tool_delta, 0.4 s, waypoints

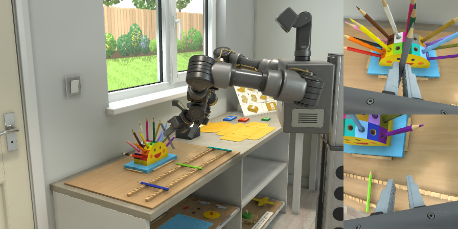R 88 487 1828, -47 87 -16, 22 29 93, 22. L -30 437 1680, -65 63 43, 63 13 76, 9. Base. Camera 614, 0 20 98, 100 2 0

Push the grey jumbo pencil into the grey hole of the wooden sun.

R442574480490453521500 L588547545511550509491 B500500500
